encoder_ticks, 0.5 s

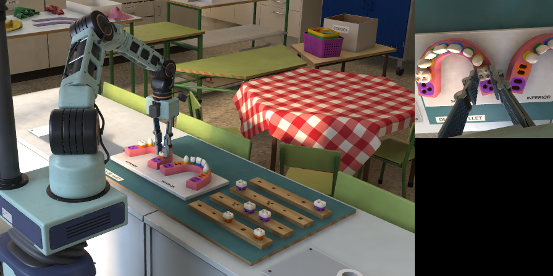R joints -53 58 -36 76 36 57 -1, 540 318 79, 0 -1 -100, 21 -98 1, 24. Torso joints 331. Base. Camera -650 -1184 882, 63 68 -37, 74 -67 2
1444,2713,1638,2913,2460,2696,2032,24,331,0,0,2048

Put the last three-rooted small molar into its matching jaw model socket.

1444,2713,1638,2914,2460,2695,2031,39,331,0,0,2048
